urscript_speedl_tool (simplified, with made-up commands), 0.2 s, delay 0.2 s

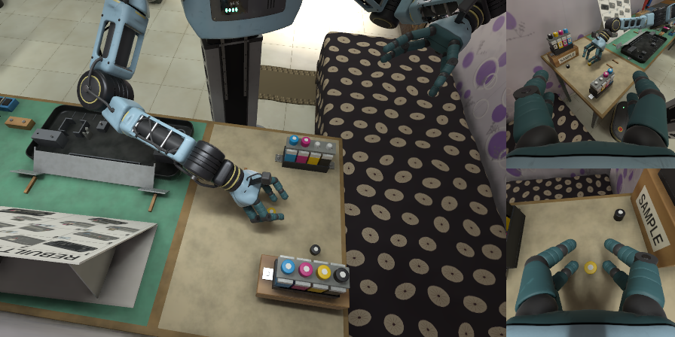R 76 624 261, 73 65 -18, -23 0 -97, 37, tips 19 -27 131, 19 27 131, -19 26 131, -19 -27 131. L 357 388 489, -73 41 -55, -61 -1 79, 112, tips 19 66 131, 19 -66 131, -19 -66 131, -19 66 131. Base. Camera 679, 3 86 51, 100 -3 0

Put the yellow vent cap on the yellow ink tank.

right: speedl(in_tool([-0.030, 0.000, 0.024, 0.00, 0.00, 0.00]), a=5)
right: rq_move(192)
right: set_thumb([0.000, 0.014, -0.002])
right: set_index([0.000, -0.016, -0.004])
right: set_middle([0.000, -0.022, -0.002])
right: set_ring([0.000, 0.022, -0.002])
left: speedl(in_tool([0.000, 0.000, 0.000, 0.00, 0.00, 0.00]), a=5)
left: rq_move(0)
left: set_thumb([0.000, 0.000, 0.000])
left: set_index([0.000, 0.000, 0.000])
left: set_middle([0.000, 0.000, 0.000])
left: set_ring([0.000, 0.000, 0.000])
set_base([0.000, 0.000, 0.00])
